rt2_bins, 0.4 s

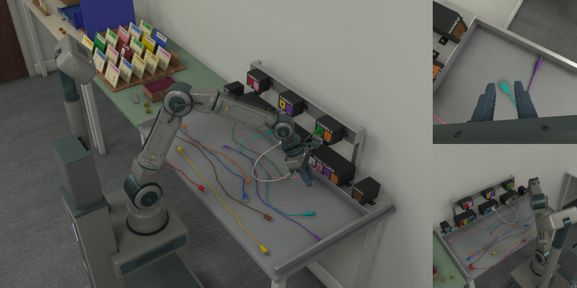R 537 -352 170, 26 -42 -87, -83 -55 2, 26. Base. Camera -366 -1210 1279, 41 67 -62, 84 -54 -2

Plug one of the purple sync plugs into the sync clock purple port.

0 108 98 95 128 126 72 196 128 128 128
